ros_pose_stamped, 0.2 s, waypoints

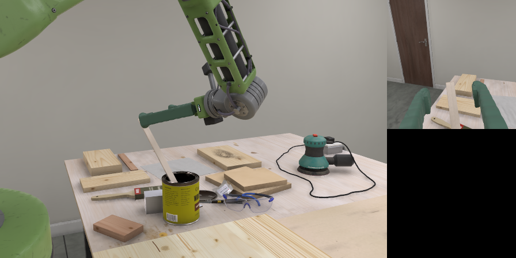R 529 501 1160, -33 91 -25, 93 36 10, 85. Camera 209 -497 1345, 38 90 -21, 92 -39 -1
pose: {position: {x: 0.5290, y: 0.5013, z: 1.1595}, orientation: {x: -0.422, y: -0.668, z: -0.378, w: 0.482}}
gripper: {position: 0.0847}

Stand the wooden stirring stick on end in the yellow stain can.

pose: {position: {x: 0.5396, y: 0.4731, z: 1.1902}, orientation: {x: -0.419, y: -0.668, z: -0.378, w: 0.485}}
